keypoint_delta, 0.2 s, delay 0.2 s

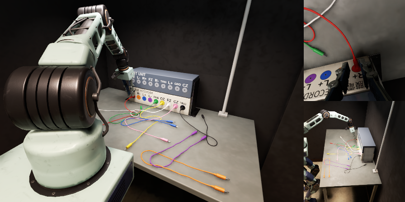R -133 359 988, 17 94 30, -88 1 47, 26. Base. Camera 444, 1 39 92, 100 -3 0

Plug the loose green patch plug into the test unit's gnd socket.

R565492446472500526462500491 B500500500
